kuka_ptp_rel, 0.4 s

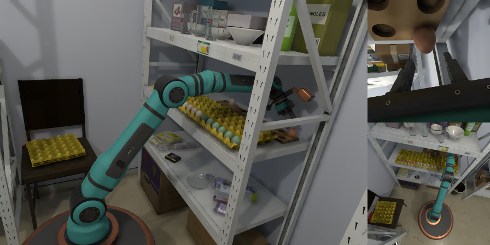R joints 77 30 63 -43 70 74, 139 -969 981, -56 -44 -71, 62 -78 0, 53. Base. Camera -827 -140 1410, 89 -24 -39, -22 -97 10

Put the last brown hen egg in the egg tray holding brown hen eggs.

PTP_REL {A1 0.04, A2 0.12, A3 2.50, A4 -0.69, A5 -2.08, A6 1.69}
GRIP(50.3)
